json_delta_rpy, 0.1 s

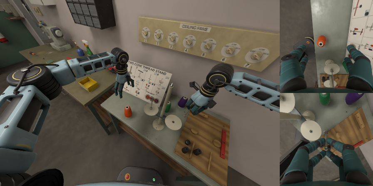R 420 -251 259, 0 0 -100, 38 -93 0, 1, tips 19 -9 131, 19 8 131, -19 5 130, -19 -7 130. L 551 136 248, -1 0 -100, 86 -50 -1, 103, tips 19 60 131, 19 -59 131, -19 -59 132, -19 59 131. Base. Camera 133 5 677, 68 6 -74, 8 -100 0

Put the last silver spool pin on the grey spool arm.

{"right": {"position": {"x": -7.3, "y": 15.3, "z": -1.8}, "rotation": {"roll": 0.1, "pitch": 0.1, "yaw": 0.4}, "grip": 0.00}}
